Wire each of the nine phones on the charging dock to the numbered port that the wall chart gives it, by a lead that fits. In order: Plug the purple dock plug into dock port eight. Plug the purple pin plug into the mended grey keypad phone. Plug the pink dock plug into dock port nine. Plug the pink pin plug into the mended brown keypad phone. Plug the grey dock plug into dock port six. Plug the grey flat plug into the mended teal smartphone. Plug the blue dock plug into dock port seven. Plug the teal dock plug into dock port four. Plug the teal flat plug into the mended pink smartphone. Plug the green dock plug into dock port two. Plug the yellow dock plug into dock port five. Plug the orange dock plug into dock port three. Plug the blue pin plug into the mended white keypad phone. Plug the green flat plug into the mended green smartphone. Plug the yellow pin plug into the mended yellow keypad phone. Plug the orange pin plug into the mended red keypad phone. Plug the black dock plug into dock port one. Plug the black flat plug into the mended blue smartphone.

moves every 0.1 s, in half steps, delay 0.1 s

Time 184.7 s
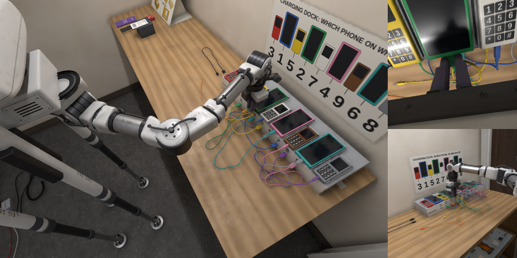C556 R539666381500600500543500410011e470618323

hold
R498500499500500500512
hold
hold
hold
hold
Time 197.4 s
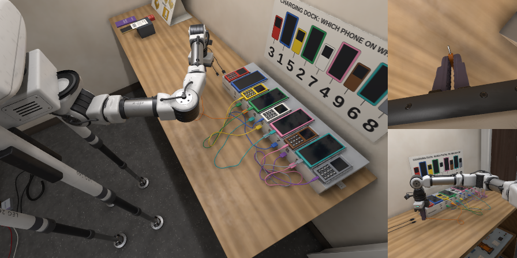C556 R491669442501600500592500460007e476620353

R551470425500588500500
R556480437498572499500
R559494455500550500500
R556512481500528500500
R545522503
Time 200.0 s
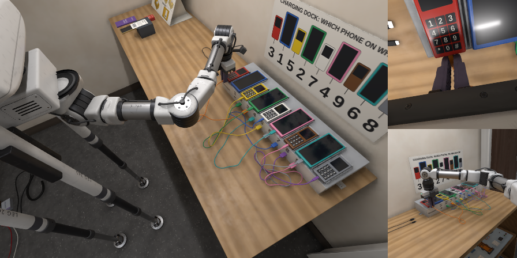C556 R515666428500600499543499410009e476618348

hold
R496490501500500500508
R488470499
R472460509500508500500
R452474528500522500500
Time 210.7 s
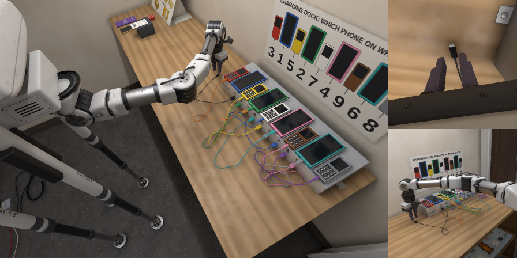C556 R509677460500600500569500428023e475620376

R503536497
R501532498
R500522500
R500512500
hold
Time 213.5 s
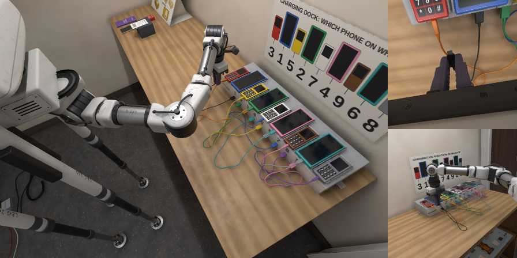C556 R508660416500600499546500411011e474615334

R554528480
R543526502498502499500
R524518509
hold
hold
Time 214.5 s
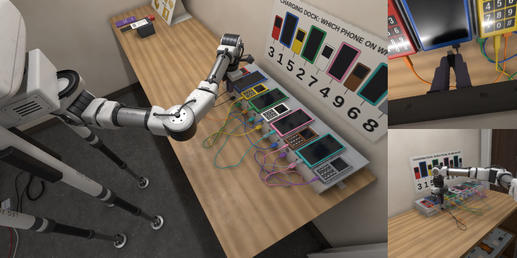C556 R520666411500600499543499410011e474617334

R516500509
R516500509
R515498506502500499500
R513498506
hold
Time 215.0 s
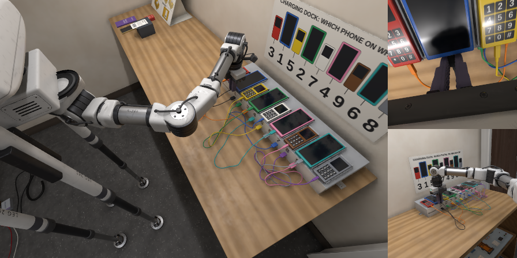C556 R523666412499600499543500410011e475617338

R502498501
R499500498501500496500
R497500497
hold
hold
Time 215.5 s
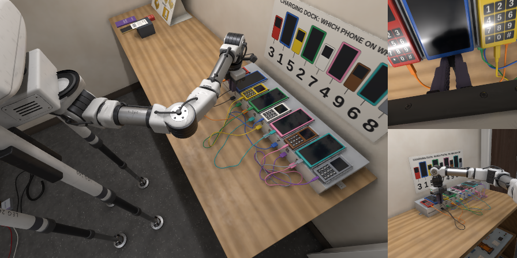C556 R523666412500600500543499410011e475617337

R498498499500500500512
hold
hold
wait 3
R498496499
R489476495
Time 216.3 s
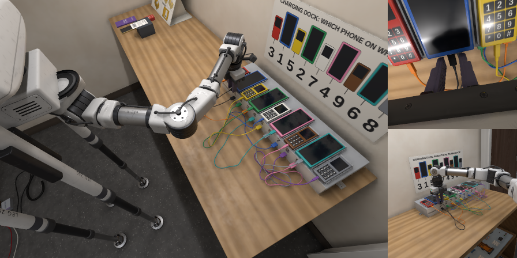C556 R523666412500600500543499410023e475617337

R475454486500500500527e496474478
R445444474e489472453
R416444461e480472434
R394446448e470454418
R385450444e462452414
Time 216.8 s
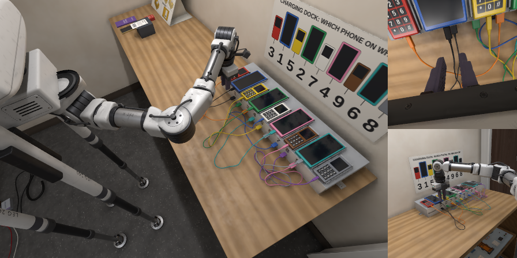C556 R513656407501600500543499410023e472612328

R379452442e455452412
R381450443501500502500e449442418
R388454447e450452429
R399460452e454466443
R421470463
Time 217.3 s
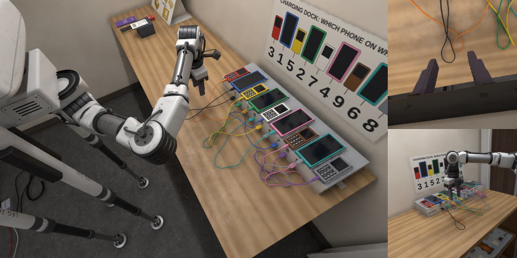C556 R484643393502600500543500410050e461599307

R443478473
R468488487
hold
hold
R500500500499500502500
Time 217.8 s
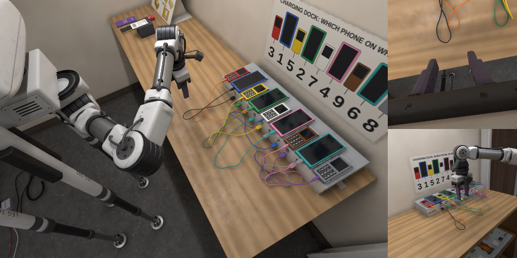C556 R471638387501600500543500410050e455596300

hold
hold
hold
hold
hold
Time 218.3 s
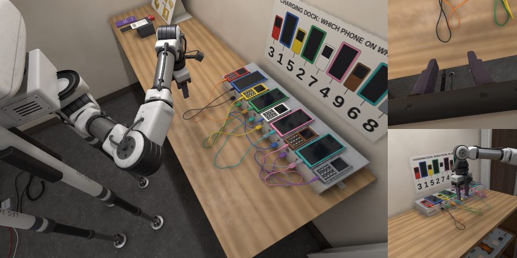C556 R471638387500600500543500410050e455596300

hold
hold
hold
hold
hold
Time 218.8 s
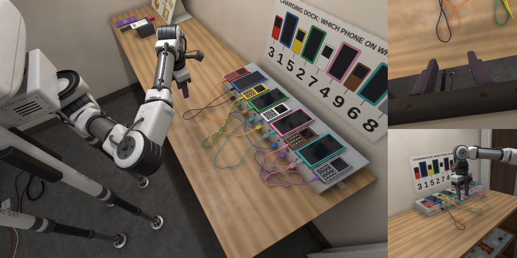C556 R471638387500600500543500410050e455596300

done
